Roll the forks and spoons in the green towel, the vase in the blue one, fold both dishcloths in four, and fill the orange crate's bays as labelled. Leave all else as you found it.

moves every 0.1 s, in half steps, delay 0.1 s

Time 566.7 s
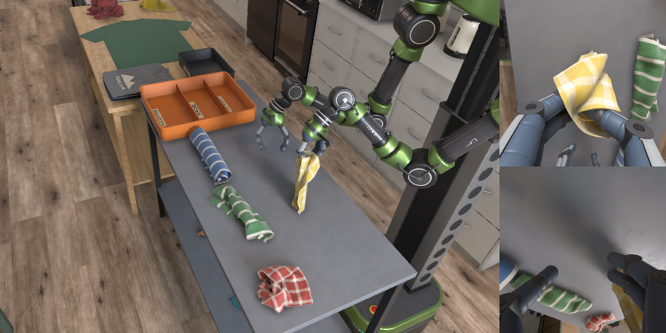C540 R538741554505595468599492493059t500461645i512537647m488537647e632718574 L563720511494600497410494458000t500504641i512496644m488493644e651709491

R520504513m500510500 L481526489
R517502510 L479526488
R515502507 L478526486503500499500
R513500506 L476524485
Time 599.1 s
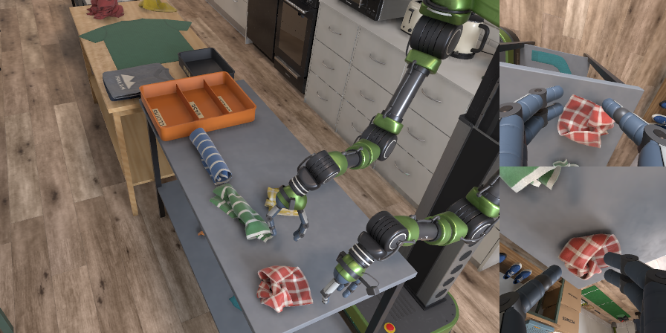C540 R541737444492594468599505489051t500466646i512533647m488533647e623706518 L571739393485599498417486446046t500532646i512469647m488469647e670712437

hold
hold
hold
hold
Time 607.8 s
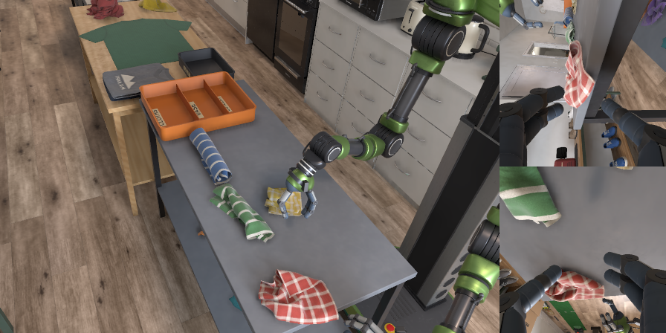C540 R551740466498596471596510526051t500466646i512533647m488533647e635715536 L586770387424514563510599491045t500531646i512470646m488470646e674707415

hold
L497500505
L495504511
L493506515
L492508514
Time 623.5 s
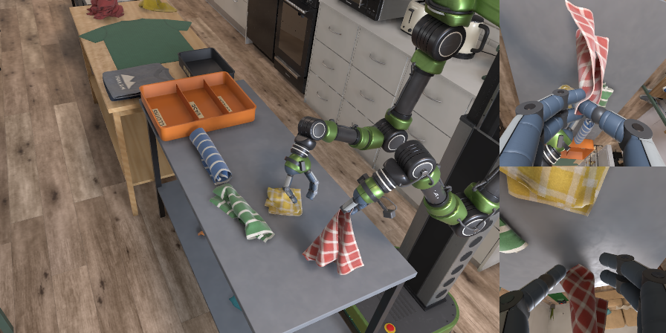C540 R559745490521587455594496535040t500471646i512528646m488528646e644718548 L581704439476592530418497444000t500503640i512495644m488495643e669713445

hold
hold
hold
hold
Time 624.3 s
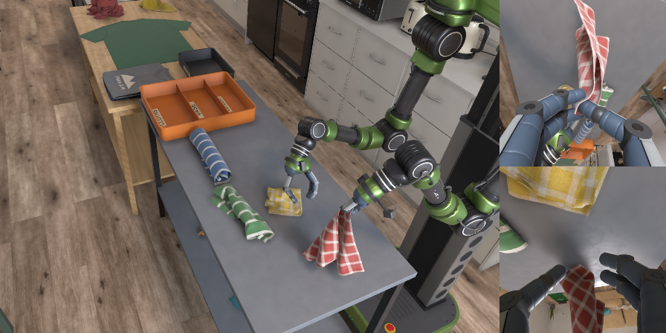C540 R559745490521587455594496535040t500471646i512528646m488528646e644718548 L581704439476592530418497444000t500503640i512495644m488495643e669713445

hold
hold
hold
hold
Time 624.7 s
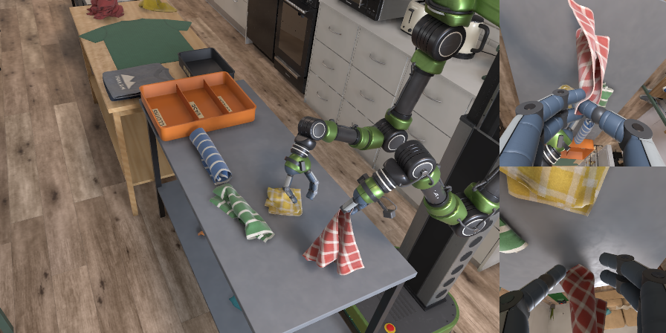C540 R559745490521587455594496535040t500471646i512528646m488528646e644718548 L581704439476592530418497444000t500503640i512495644m488495643e669713445

hold
hold
hold
hold
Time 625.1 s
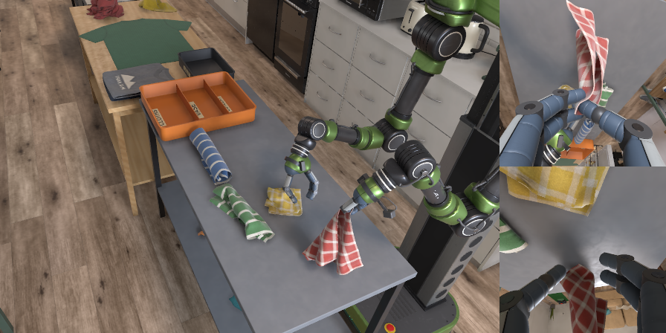C540 R559745490521587455594496535040t500471646i512528646m488528646e644718548 L581704439476592530418497444000t500503640i512495644m488495643e669713445

hold
hold
hold
hold
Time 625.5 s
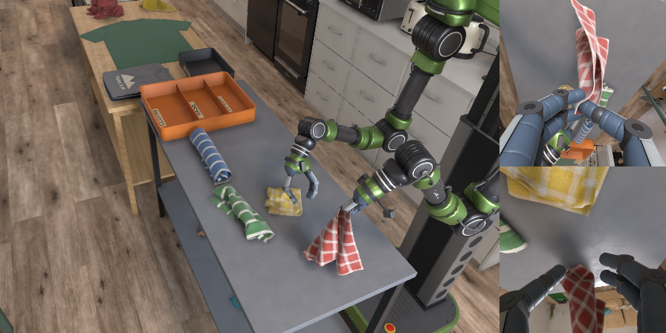C540 R559745490521587455594496535040t500471646i512528646m488528646e644718548 L581704439476592530418497444000t500503640i512495644m488495643e669713445

R512498497496508500500t500504500i500497500m500496500 L499496497502490501500
R522496490493514501500i500496500 L497496497503478503500
R532496488491520500500t500501500i500501501m500500501 L495494496503470503500
R534496487490522502500t500508498i500495499m500495499 L496494494503468503500
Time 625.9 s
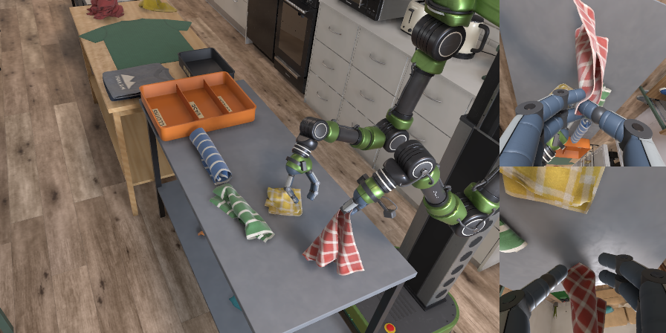C540 R561744489519586453595497532035t500474646i512526646m488526646e646719549 L580703438474592530421498439000t500503640i512495644m488495643e669713445

R534496489490522502500t500501500i500498500m500499500 L496494494504468502500i500517491
R533498486490522502500t500507498i500494499m500494499 L496496494504470502500
R530498487490522502500t500497501i500500501m500500501 L494496495504470502500
R533498486490522502500 L494496495503468503500
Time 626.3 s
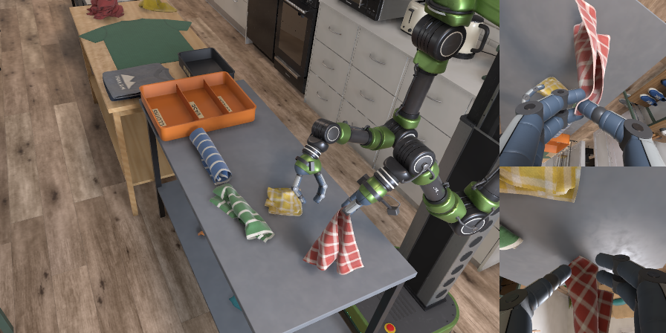C540 R566744487511583446598499519028t500478645i512523646m488523646e655719552 L579703437468591526434498425000t500503640i512494644m488496643e669713446

R533496486490522502500 L494494495503468503500
R533496486490522502500m500501500 L495494496503468503500
R532496488491522500500 L495494496505470503500t500481489
R533498486491522500500 L496496494505468503500
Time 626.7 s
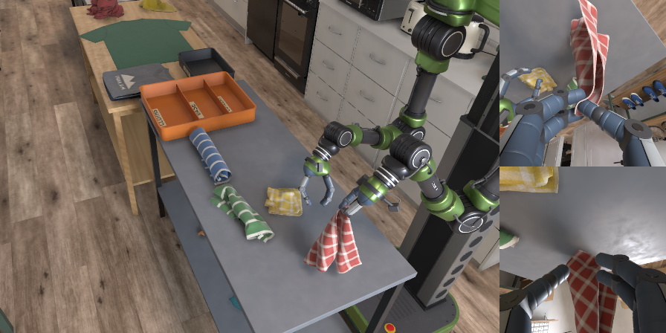C540 R571743484502580440600501505031t500475646i512523647m488523647e663719556 L577702436461590521450499413000t500502640i512494644m488496643e669713448

R533498486488522501500 L494496493504468502500
R533496486488522501500 L494496495504468502500m500515492
R534496487490522502500 L495494496504470502500
R534496487490522502500 L495494496503470503500t500481488
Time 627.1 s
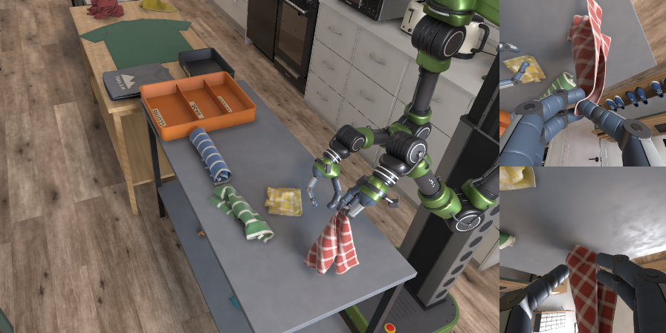C540 R577743482493576435600501491032t500475646i512524647m488524647e670718561 L576701435457589516468501405000t500502640i512494644m488496643e667712449

R533498486490522502500 L495494496503468503500
R533498486491522500500 L494496495503468503500
R533498486491522500500 L494496495505468503500
R533498486490522502500 L494496495505470503500
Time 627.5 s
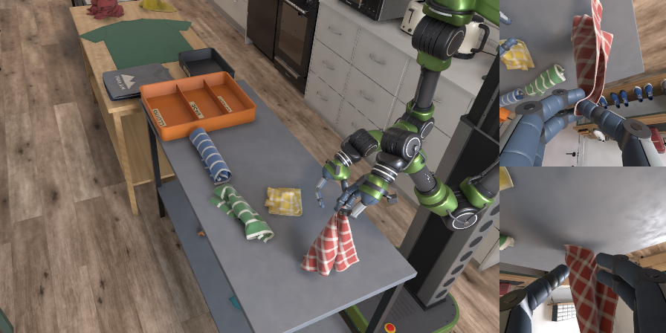C540 R582743479483572433597501477032t500475646i512524647m488524647e674717567 L574701434452588509487502401000t500502640i512494644m488496643e665711450

R533498486490522502500 L495494496505468503500i500518490
R531496486490522502500 L495494496504470502500
R522496490 L497494497502480501500
R511498494496508500500
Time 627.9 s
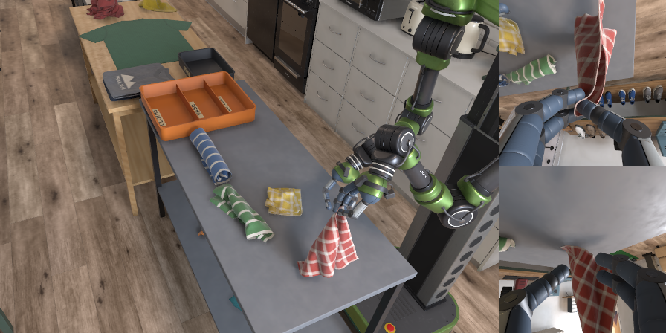C540 R587742477473568432593501464032t500475646i512524647m488524647e675715573 L573700433450587502506505400000t500502640i512494644m488496643e662710451

hold
hold
hold
hold
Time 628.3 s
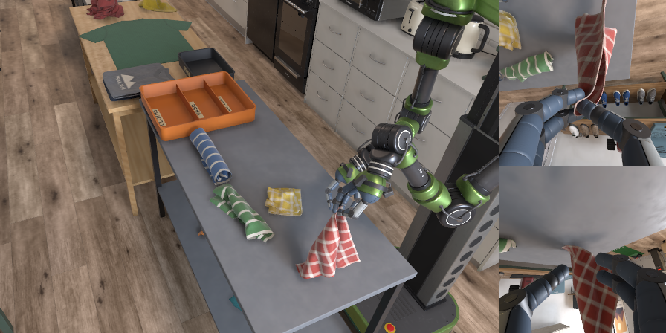C540 R588742476471567432592500461032t500475646i512524647m488524647e675715574 L573700432450587500509506401000t500502640i512494644m488496643e661710451

R492496512502494501500t500499500i500502500m500502500 L502498505495508496500
R486492522504490500500 L502498510492516490500
R478492529504486500500 L500496513489522486500
R478492529504486500500 L500496513488522483500m500516492
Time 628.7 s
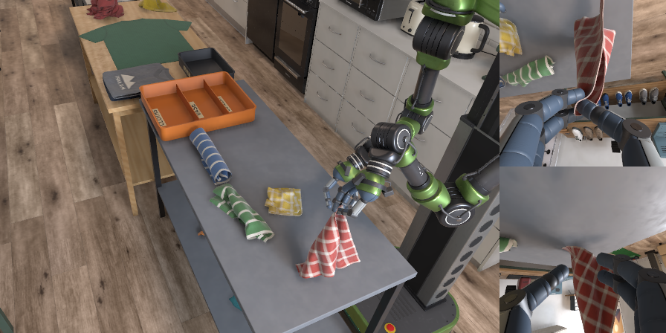C540 R587742478474568432593500464034t500474646i512525647m488525647e676715573 L573700433454589500504502400000t500502640i512494644m488496643e661709452

R475492530504486500500 L500496513488522483500
R476492529504486500500 L502498514488524483500
R475492530504486500500 L501496516488524483500
R478492529504486500500 L501496516488524483500
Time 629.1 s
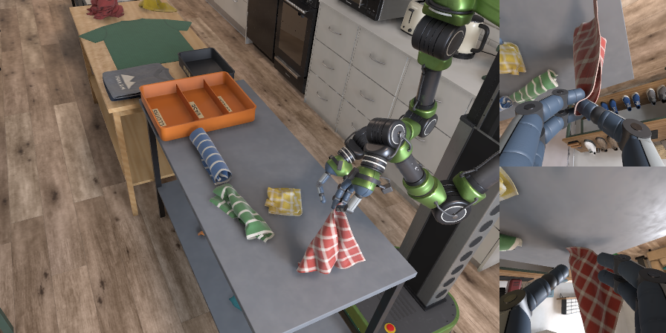C540 R582741483480570431596501473034t500474646i512525647m488525647e678716569 L573699436463593499489495401000t500502640i512494644m488495644e658708453

R478492529505486498500 L502496514488524483500
R478492529505486498500 L502498514488524483500
R477492531505486498500 L500496513488524483500
R477492531506486501500 L500496515488524483500
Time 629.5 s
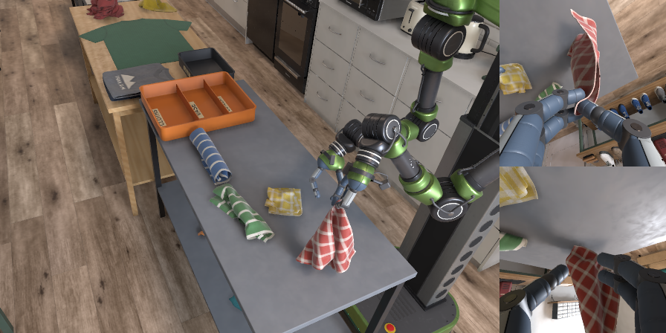C540 R578739489487572432598500482034t500474646i512525647m488525647e678716564 L573699438473596497474490404000t500502640i512494644m488495644e656706454

R478492529506486501500 L500496513487524485500
R476492529504486500500 L502498514487524485500
R478492529505486498500 L502496514488524483500
R476492529505486498500 L501496516488524483500i500518491
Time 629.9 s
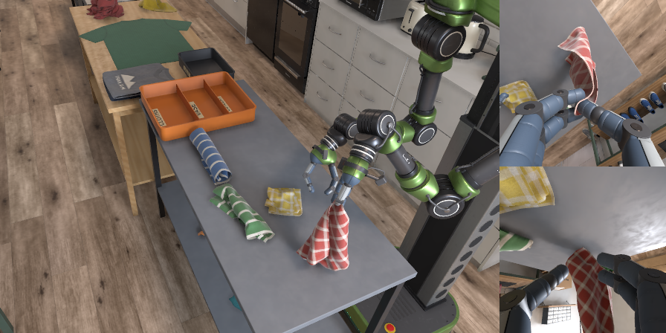C540 R573738494493574433600501490034t500474646i512525647m488525647e674718559 L573699441482598493459485410000t500502640i512494644m488495644e654705456

R476492529505486498500 L501496516488524483500
R474494528504486500500t500498500i500501500m500501500 L501498516488524483500
R474496523505484498500 L500498520490524482500
R473498521506484496500 L501498522491524481500
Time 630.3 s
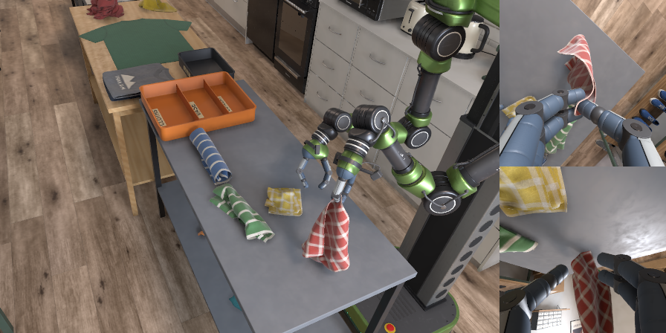C540 R569737499500576435600500499036t500473646i512526647m488526647e668719556 L573698444491599487444484418000t500502640i512494644m488495644e652704458

R470498517506486496500 L500498524491524481500
R468502516507486494500 L500498524493524481500
R467502514507486494500 L500500524494524480500
R467502514507486494500 L500498524494524480500
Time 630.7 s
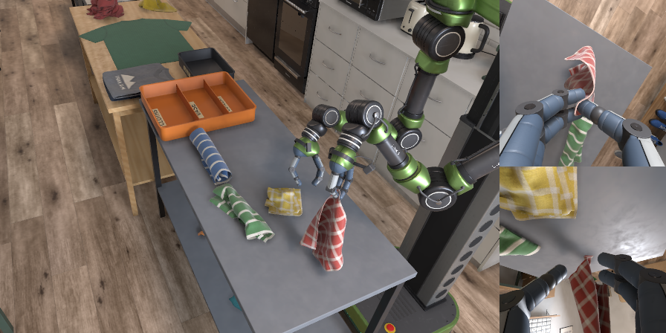C540 R563738503508579439600496508037t500472646i512526647m488526647e659719553 L572698448500599483431488428000t500502640i512494644m488495644e649702460

R467502514507486494500 L499498526494524480500
R469502514507486494500 L499498526494524480500
R469502514506486496500 L499500526494524480500
R469502514506486496500 L500498524493522481500
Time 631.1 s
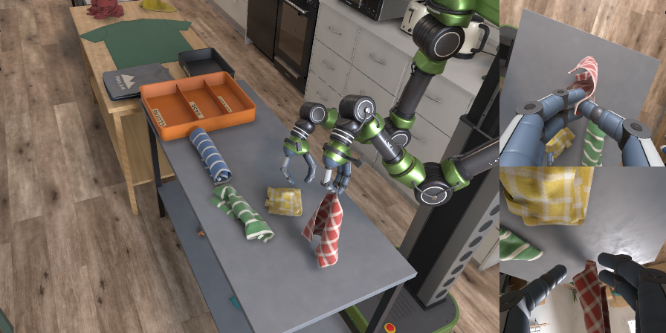C540 R557738505516581443598492517037t500472646i512526647m488526647e649719551 L572698452511597478420495440000t500502640i512494644m488495644e647700463

R467502514506486496500 L502498525493522481500
R470502513507486494500 L503498523493522481500
R481500509 L501498516495516487500
hold
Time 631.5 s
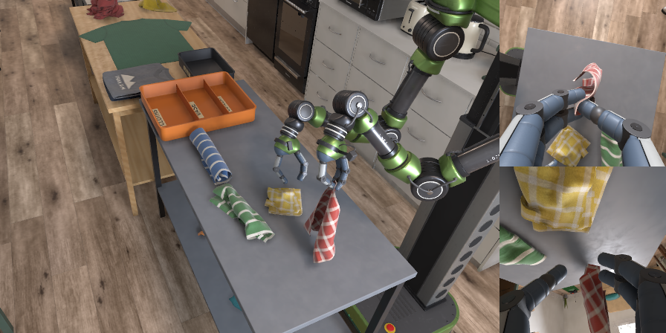C540 R552739508523582448596489525037t500472646i512526647m488526647e639717551 L572698457518594472413502451000t500502640i512494644m488495644e644698465

hold
R503498499
hold
hold
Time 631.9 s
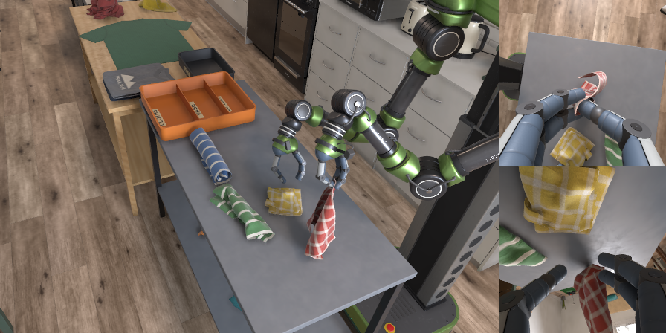C540 R551739508524582448596488526037t500472646i512526647m488526647e637717551 L572698457519594471412504453000t500502640i512494644m488495644e644697466

hold
R503500499 L503500499
R503500497 L503500497
hold
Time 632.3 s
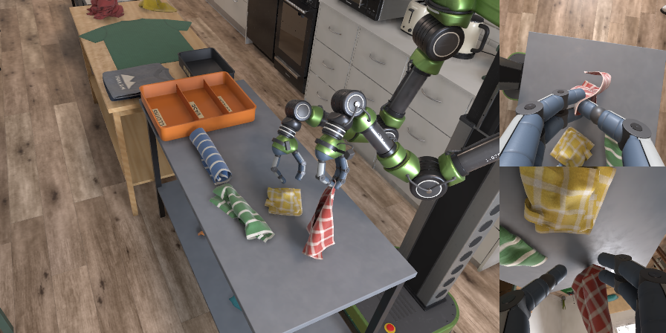C540 R551740508524582448596488526037t500472646i512526647m488526647e637717551 L572698457519594471412504453000t500502640i512494644m488495644e644697466

R503498497
hold
hold
hold
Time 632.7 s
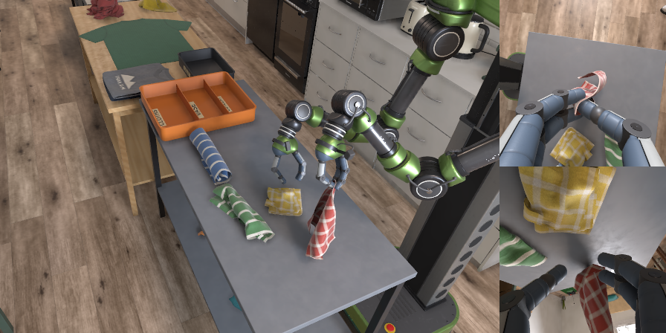C540 R551740508524582448596488526037t500472646i512526647m488526647e637717550 L572699457519594471412504453000t500502640i512494644m488495644e644697466

hold
hold
hold
hold
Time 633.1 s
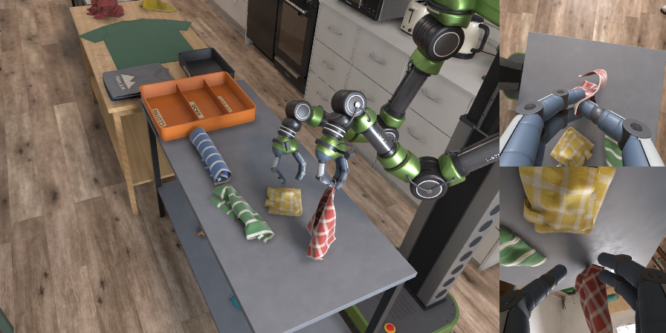C540 R551740508524582448596488526037t500472646i512526647m488526647e637717550 L572699457519594471412504453000t500502640i512494644m488495644e644697466

hold
hold
hold
hold
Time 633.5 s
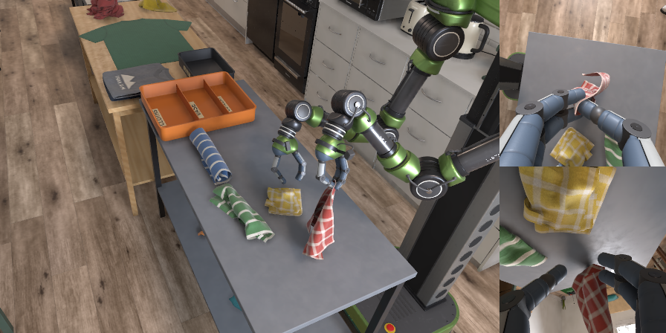C540 R551740508524582448596488526037t500472646i512526647m488526647e637717550 L572699457519594471412504453000t500502640i512494644m488495644e644697466

hold
hold
hold
hold
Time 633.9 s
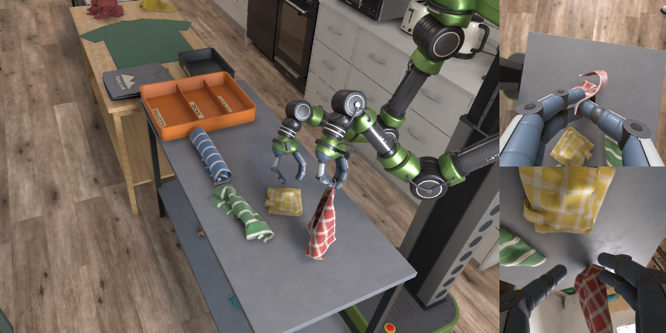C540 R551740508524582448596488526037t500472646i512526647m488526647e637717550 L572699457519594471412504453000t500502640i512494644m488495644e644697466

hold
hold
hold
hold
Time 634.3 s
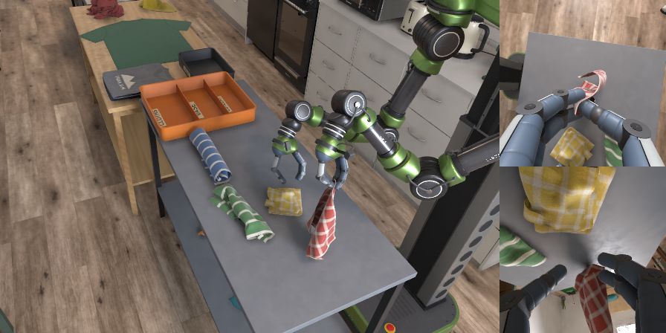C540 R551740508524582448596488526037t500472646i512526647m488526647e637717550 L572699457519594471412504453000t500502640i512494644m488495644e644697466

hold
hold
hold
hold
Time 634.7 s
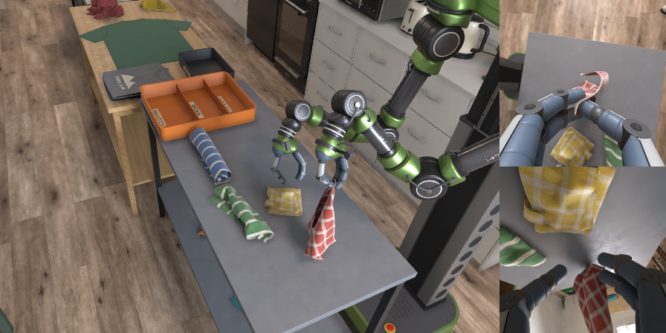C540 R551740508524582448596488526037t500472646i512526647m488526647e637717550 L572699457519594471412504453000t500502640i512494644m488495644e644697466

hold
hold
hold
hold
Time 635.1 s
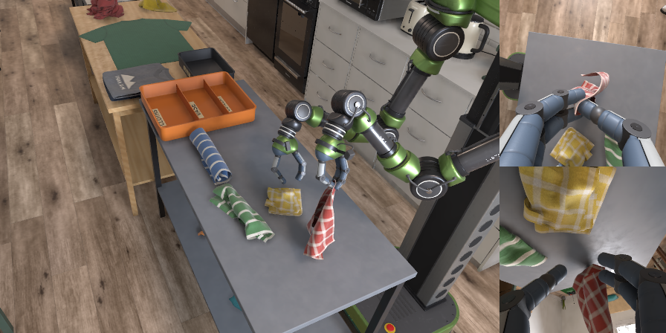C540 R551740508524582448596488526037t500472646i512526647m488526647e637717550 L572699457519594471412504453000t500502640i512494644m488495644e644697466

hold
hold
hold
hold
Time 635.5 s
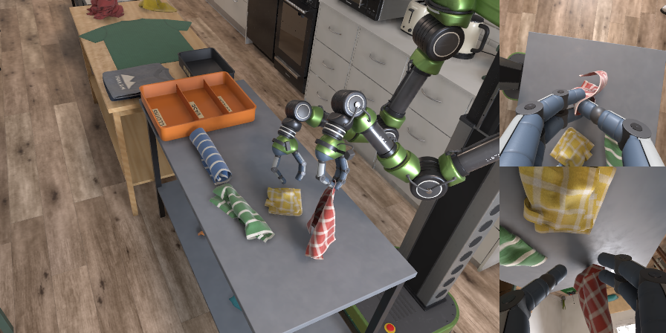C540 R551740508524582448596488526037t500472646i512526647m488526647e637717550 L572699457519594471412504453000t500502640i512494644m488495644e644697466

hold
hold
hold
R506498496 L502498496500502509500
R509500495498500499500 L500496496499504517500
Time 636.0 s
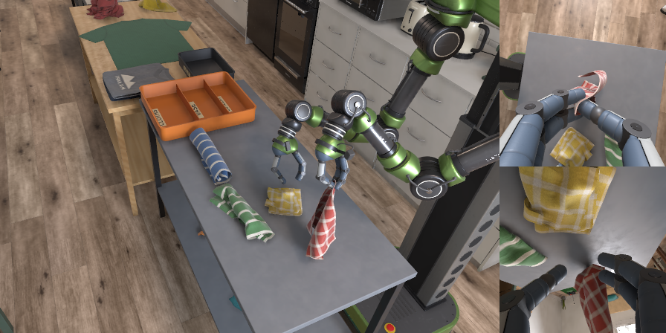C540 R551740508524582448596488526037t500472646i512526647m488526647e637717550 L572699457519594471412504453000t500502640i512494644m488495644e644697466

R511500494 L500494496498506523500
R514500493 L499494497497508525500
R514498493498500499500 L500496496499508526500
R512500492 L500496496499506526500
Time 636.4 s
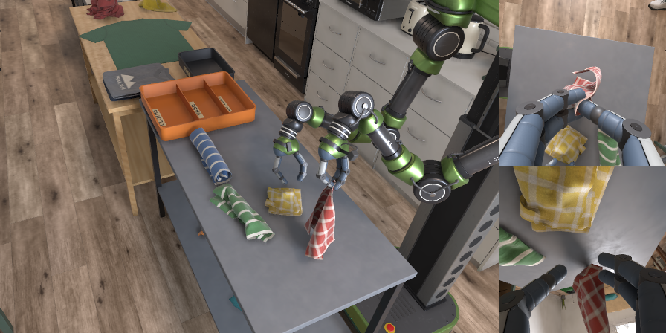C540 R552740507524582448596488526037t500472646i512526647m488526647e638717550 L571698457507595470411493456000t500502640i512494644m488495644e648700466

R511500494498500499500 L498496495499506526500
R511500494 L497496497497506525500
R511500494498500499500 L498496495497506525500i500518490
R511500494 L500496496497506525500
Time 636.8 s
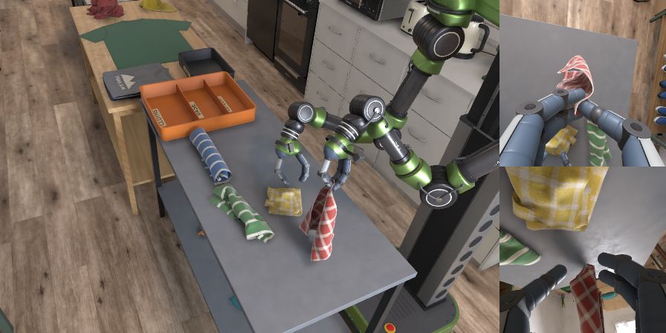C540 R554740506525581447596488526037t500472646i512526647m488526647e639717551 L570698456491595469411478459000t500501640i512494644m488495644e654705465

R512500492498500499500 L500496496497506525500
R512500492 L500496496497506525500
R512500492498500499500 L500496496499506526500
R511500494 L499496497499508526500
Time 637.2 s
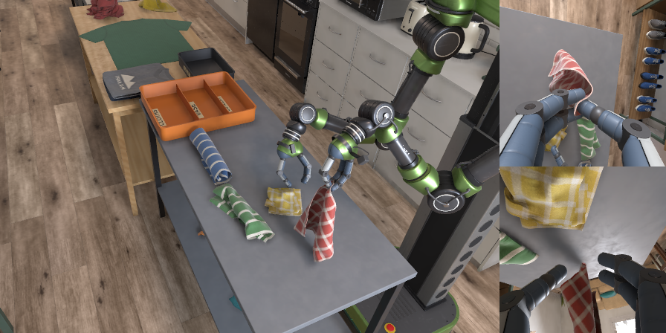C540 R556740505525580446596487526037t500472646i512526647m488526647e641718551 L568697455475592468414464463000t500501640i512494644m488495644e661709463

R511500494497500501500 L497496497499508526500
R511500494 L498498495497506525500
R514500493498500499500 L498498495497506525500
R514500493 L500496496497506525500
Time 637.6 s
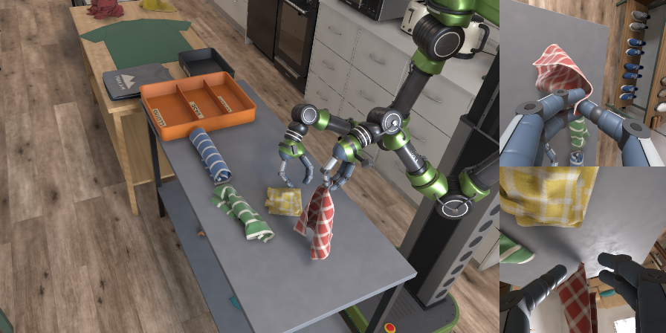C540 R557741504525580445596488526037t500472646i512526647m488526647e643718551 L567696455460586469419451467000t500501640i512494644m488495644e668712461

R511500496498500499500 L501498498499504517500
R505498498
L502498501500502504500
hold
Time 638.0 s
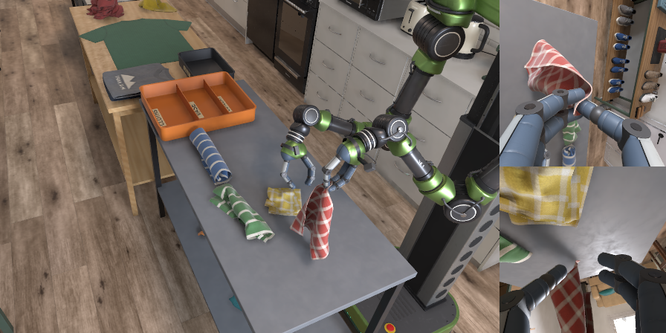C540 R559741503526579444596487526037t500472646i512526647m488526647e644718551 L567696454450581470425442469000t500501640i512494644m488495644e674714460

L503500499
hold
hold
hold
